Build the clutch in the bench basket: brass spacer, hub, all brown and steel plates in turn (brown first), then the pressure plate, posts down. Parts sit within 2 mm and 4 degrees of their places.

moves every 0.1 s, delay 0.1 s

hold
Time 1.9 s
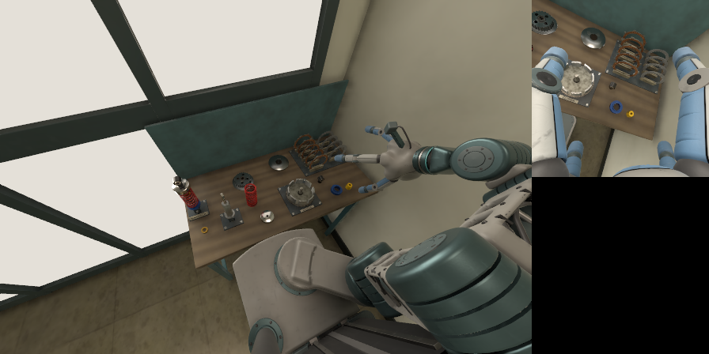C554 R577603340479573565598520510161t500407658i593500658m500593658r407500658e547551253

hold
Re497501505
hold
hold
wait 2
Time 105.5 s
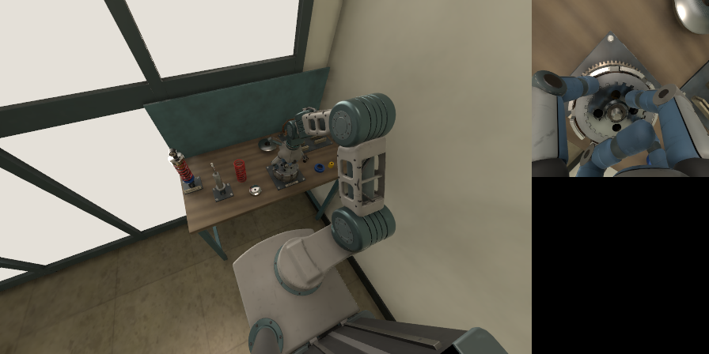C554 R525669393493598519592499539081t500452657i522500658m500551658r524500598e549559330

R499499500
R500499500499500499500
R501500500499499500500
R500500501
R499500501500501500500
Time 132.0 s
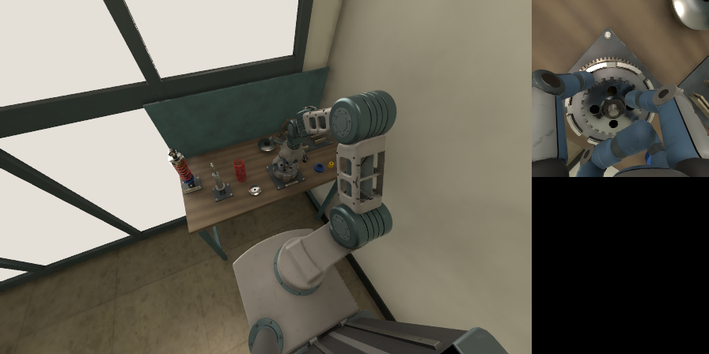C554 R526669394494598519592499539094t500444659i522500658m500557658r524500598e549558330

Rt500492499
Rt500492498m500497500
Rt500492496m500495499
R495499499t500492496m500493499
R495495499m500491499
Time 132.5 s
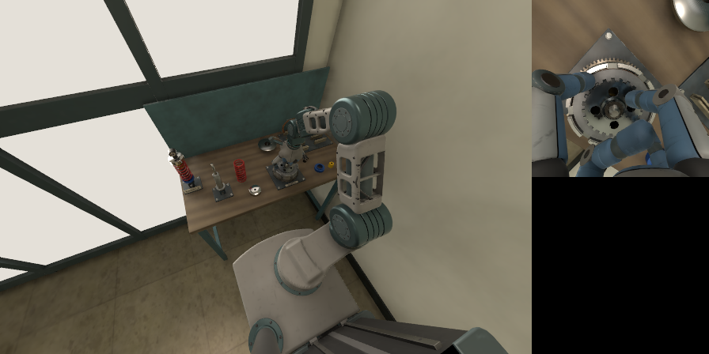C554 R525669394493598519592499539090t500445658i522500658m500554658r524500598e549558330

R496492499t500494501m500489499
R499492500t500504503m500497500
R500495500t500507503m500503501
R501498500t500508501m500506501
hold
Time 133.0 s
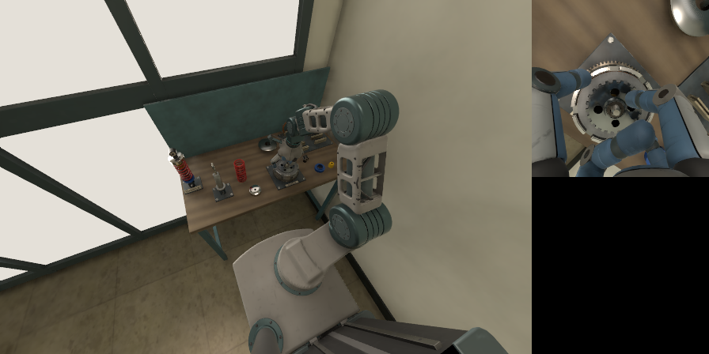C554 R524666393493598519592499540086t500441657i522500658m500546657r524500598e549557329

R500500500t500494500m500505500
Rt500491500m500511500
Rt500491500m500511500
hold
hold
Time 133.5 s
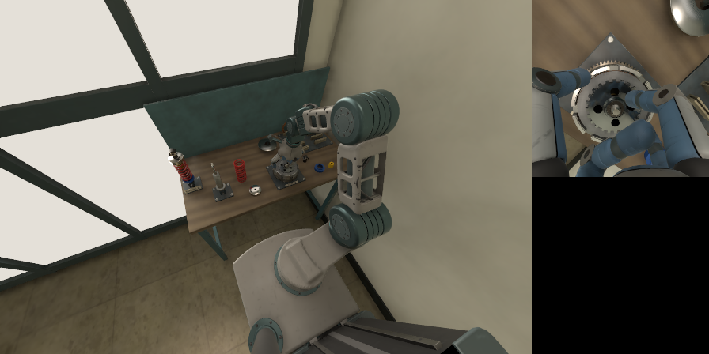C554 R525666393493598518592499540101t500437658i522500658m500557658r524500598e549557329

hold
hold
R499500500
hold
hold
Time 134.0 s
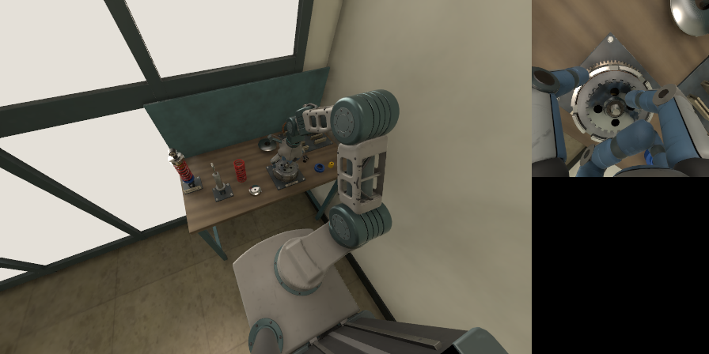C554 R524666393493598518592499540107t500436658i522500658m500561658r524500598e549557329

hold
R501497501501499500500
R501493502503496500500
R503488507508489501500
R504485513514482501500
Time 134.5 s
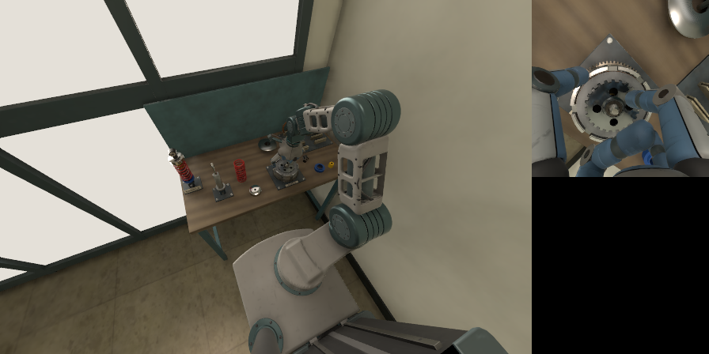C554 R524665394493598519591498541107t500436658i522500658m500561658r524500598e549556328

R507482520521474500500
R508481525527467499500
R510483529531463495500
R511487533532462491500
R511495536529462486500
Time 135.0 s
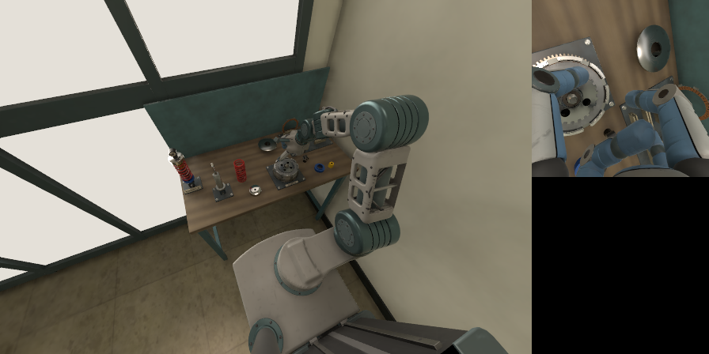C554 R527655406477584549560472575107t500436658i522500658m500561658r524500598e557554321

R511501539527462481500
R511507541525462477500e515526528
R511511542524462474500
R512513542523462473500
R511514543524463472500
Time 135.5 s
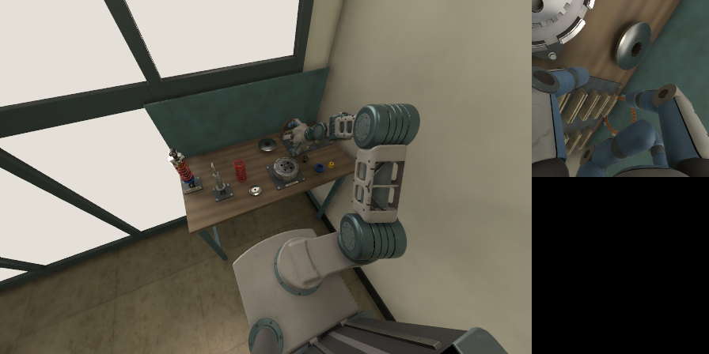C554 R533656427462567564486428568107t500436658i522500658m500561658r524500598e565565332

R511514543525464472500
R510513543525465472500
R510514543525466473500
R509516541525468474500
R507517536522474479500
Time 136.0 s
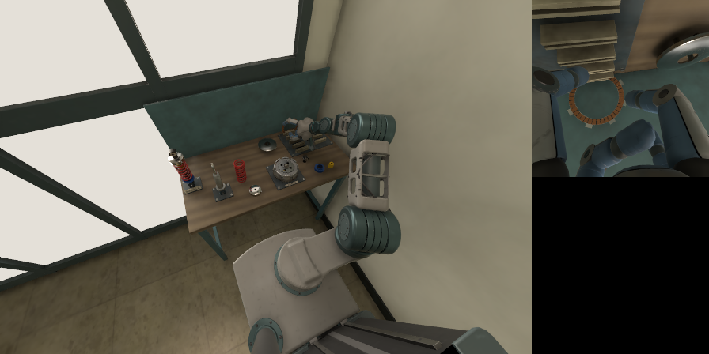C554 R538663449453561564423436503107t500436658i522500658m500561658r524500598e572584350

R503518531517481484500
R499517524510489490500
R496515518505495496500
R496510512
R497506508
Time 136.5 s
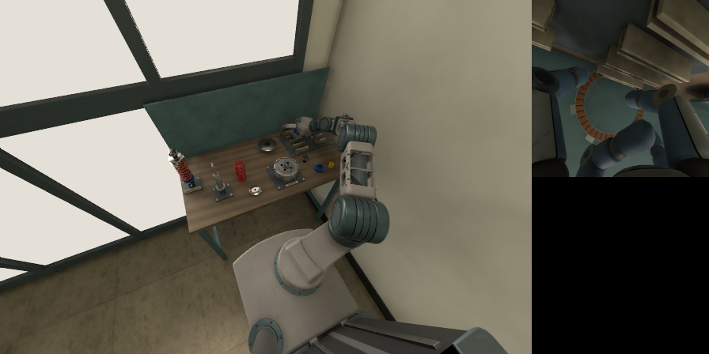C554 R539671464447557563415461464107t500436658i522500658m500561658r524500598e573602362

R497502505
R499500503
hold
hold
hold
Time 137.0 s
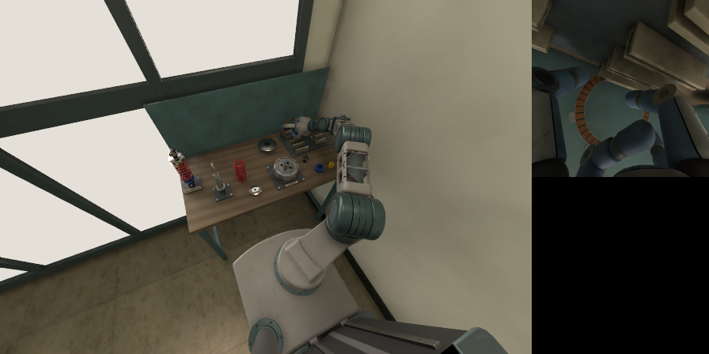C554 R538672467447557563415461464107t500436658i522500658m500561658r524500598e572604364

Rt500506500m500485500
hold
Rm500485500
Rt500503500m500487499
Rt500506500m500483498
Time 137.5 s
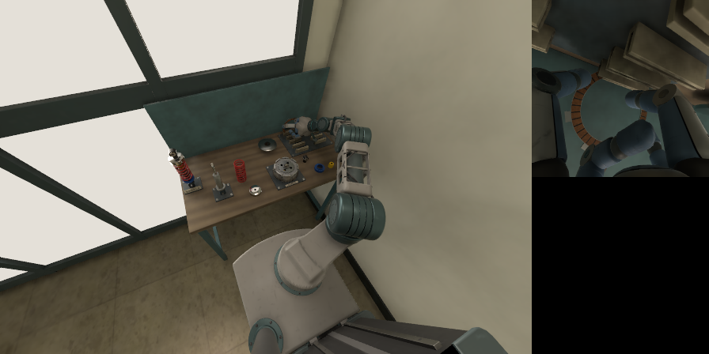C554 R538672467447557564415461464095t500439658i522500658m500553658r524500598e572604364

Rt500509500
Rt500512499
R500501501500500499500t500515499
Rt500518498m500484497
Rt500520497
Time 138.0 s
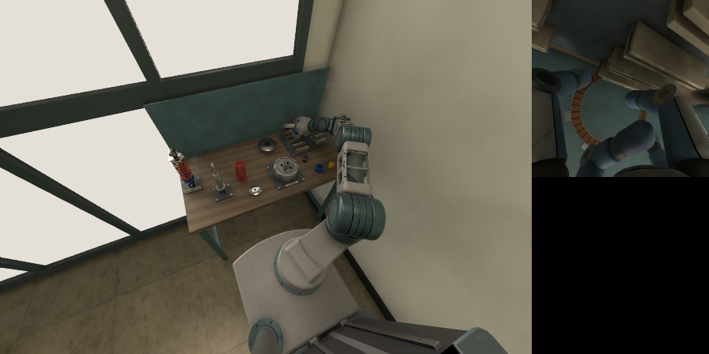C554 R538672467447557564415461464095t500439658i522500658m500552659r524500598e572604364

hold
hold
hold
R498497499t500500501
R498494499t500499501
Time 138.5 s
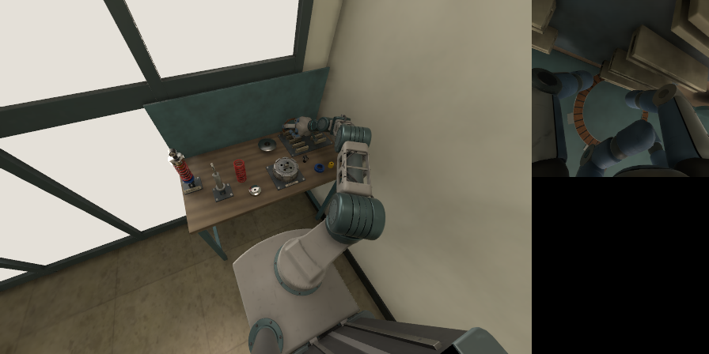C554 R538673467448557564415462464095t500443657i522500658m500556659r524500598e572604364

R499489500e500496498
R501485500t500504501e501494496
R501479498499502502500t500512500e501487493
R500476493497504504500t500515499e501481490
R498476485492509508500
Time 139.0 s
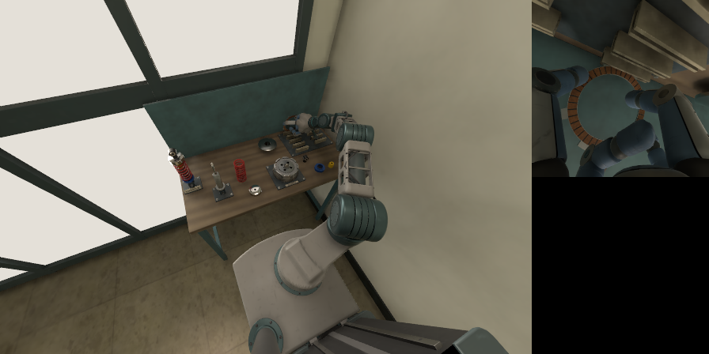C554 R538666466448557564415461465095t500435658i522500658m500549658r524500598e572600362

R497480476487515514500
R496485466482522520500t500512499m500484497
R495490459478528525500
R493493456477530527500
R491495456476531528500
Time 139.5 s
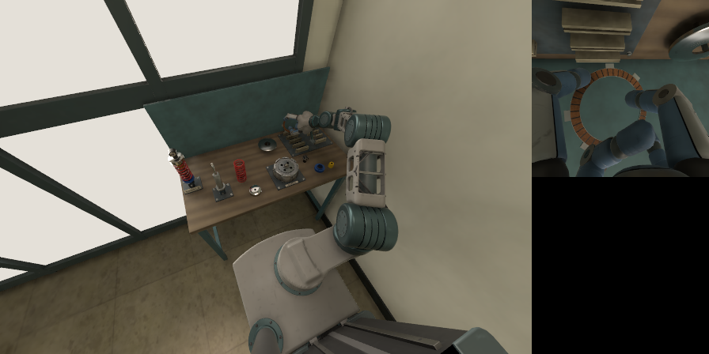C554 R537657455452558565422437499095t500439658i522500658m500552659r524500598e571583350

R491495456476532528500
R492495456477533528500
R492495455478533528500
R492496456478533528500e491477467
R491497456478533528500
